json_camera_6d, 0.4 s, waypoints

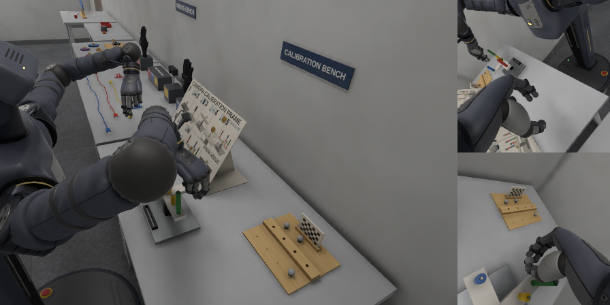R -93 108 781, -7 83 55, 88 31 -35, 8, tips 15 34 124, 24 59 126, 6 56 125, -10 43 56, -22 42 51. L -391 -168 1120, -7 83 55, -15 -56 82, 46, tips 15 -16 125, 24 -77 125, 6 -77 125, -10 -41 66, -21 -39 60. Base. Camera 683, 8 -83 -55
{"right": {"position": [-0.093, 0.108, 0.781], "rotation": [0.466, -0.462, 0.755, 0.882, 0.313, -0.352], "gripper": 0.008, "thumb": [0.015, 0.034, 0.124], "index": [0.024, 0.059, 0.126], "middle": [0.006, 0.056, 0.125], "ring": [-0.010, 0.043, 0.056], "little": [-0.022, 0.042, 0.051]}, "left": {"position": [-0.391, -0.168, 1.120], "rotation": [-0.986, 0.024, -0.167, -0.152, -0.557, 0.817], "gripper": 0.046, "thumb": [0.015, -0.016, 0.125], "index": [0.024, -0.077, 0.125], "middle": [0.006, -0.077, 0.125], "ring": [-0.010, -0.041, 0.066], "little": [-0.021, -0.039, 0.060]}, "base": [0.000, 0.000, 0.000]}

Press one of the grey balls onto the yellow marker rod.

{"right": {"position": [-0.146, 0.091, 0.772], "rotation": [0.301, -0.514, 0.803, 0.951, 0.227, -0.211], "gripper": 0.000, "thumb": [0.018, 0.051, 0.118], "index": [0.021, 0.048, 0.122], "middle": [0.006, 0.050, 0.122], "ring": [-0.010, 0.043, 0.056], "little": [-0.021, 0.041, 0.051]}, "left": {"position": [-0.391, -0.169, 1.120], "rotation": [-0.986, 0.025, -0.166, -0.152, -0.557, 0.817], "gripper": 0.046, "thumb": [0.015, -0.016, 0.125], "index": [0.024, -0.077, 0.125], "middle": [0.006, -0.077, 0.125], "ring": [-0.010, -0.041, 0.066], "little": [-0.021, -0.039, 0.059]}, "base": [0.000, 0.000, 0.000]}
